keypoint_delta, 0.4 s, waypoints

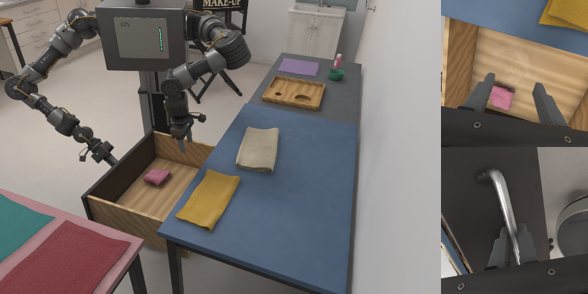R -446 938 1122, 70 66 -27, -62 75 24, 12. L -122 756 1051, 12 99 9, -32 13 -94, 58. Base. Camera 1668, 1 59 81, 100 -2 0

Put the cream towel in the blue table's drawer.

R497500500492509503507491498 L602488517493497487489506489 B500500500
